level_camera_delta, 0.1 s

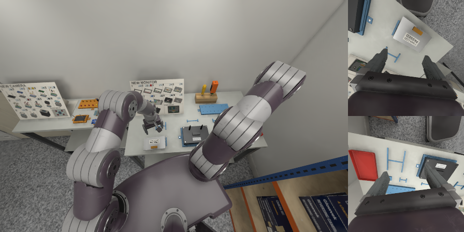R 383 682 359, 0 100 0, -91 0 -41, 94. L -131 743 382, 0 100 0, -91 0 -41, 94. Base. Camera 924, 0 84 55, 100 0 0

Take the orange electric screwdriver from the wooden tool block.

R499500500500500500500 L499500500500500500500 B521444499
